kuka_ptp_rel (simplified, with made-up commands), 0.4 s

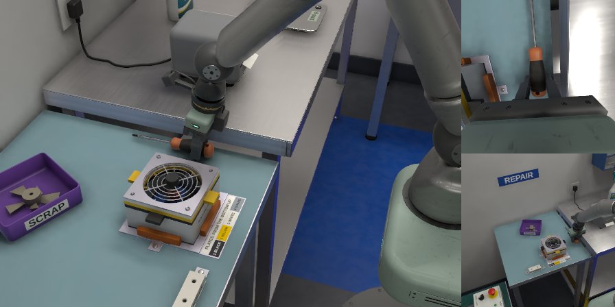R joints 0 25 6 111 -7 34 13, 547 45 819, 17 0 -98, -2 -100 0, 30. Torso joints 397. Base. Camera 191 894 1586, 24 -72 -65, -95 -32 0

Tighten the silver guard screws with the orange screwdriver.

PTP_REL {A1 -0.05, A2 0.38, A3 -0.07, A4 0.09, A5 -0.08, A6 -0.45, A7 0.06}
GRIP(44.9)
